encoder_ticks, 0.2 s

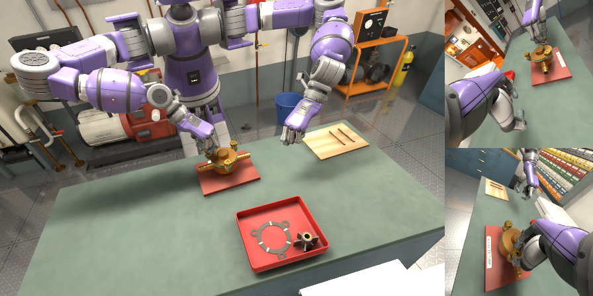R joints 125 47 -120 133 -129 40 -131, 385 -42 120, -1 1 -100, 58 82 0, 16, tips 15 32 124, 24 63 125, 6 62 125, -10 43 56. L joints 126 67 -118 106 114 -40 -42, 471 225 122, 0 0 -100, -42 91 0, 16, tips 17 -25 107, 17 -68 108, 6 -43 74, -10 -40 66. Torso joints 434. Base. Camera 952 -94 607, -74 14 -66, 28 95 -12
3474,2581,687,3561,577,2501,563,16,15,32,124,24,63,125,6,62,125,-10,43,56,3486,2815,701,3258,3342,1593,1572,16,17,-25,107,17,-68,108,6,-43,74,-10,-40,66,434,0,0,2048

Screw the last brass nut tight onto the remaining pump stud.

3454,2581,698,3565,548,2521,597,1,16,45,120,22,55,122,6,56,122,-10,43,56,3486,2814,701,3257,3342,1593,1571,15,18,-25,107,17,-67,108,6,-43,74,-10,-40,65,434,0,0,2048
